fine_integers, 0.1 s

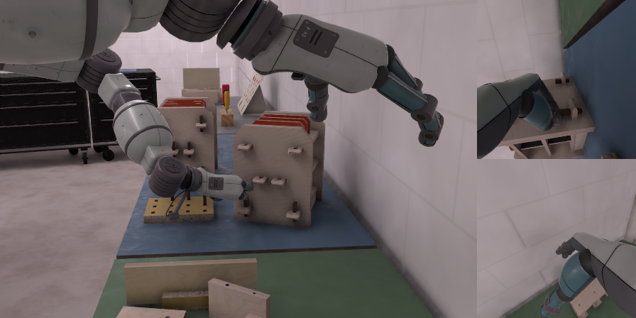R 903 -434 456, 48 51 -72, 73 -69 0, 119, tips 21 -14 152, 34 129 154, 9 130 155. L 804 329 90, 45 78 -43, -89 43 -15, 0, tips 21 -48 153, 25 -65 155, 9 -54 91. Base. Camera 704 -1005 565, 7 96 -26, 100 -7 -1
90311,-43383,45591,-24480,-10502,-9921,11900,2122,-1384,15178,3360,12898,15397,896,13002,15463,80407,32916,8982,-11810,16909,5518,0,2075,-4784,15316,2545,-6483,15512,884,-5405,9060,0,0,0

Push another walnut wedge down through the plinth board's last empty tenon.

90455,-43323,45589,-24482,-10506,-9916,11900,2120,-1369,15205,3358,12957,15395,892,13021,15461,78895,31488,10262,-12177,16845,5727,47,2075,-4084,15316,2446,-7583,15611,884,-5405,9260,15,14,-1
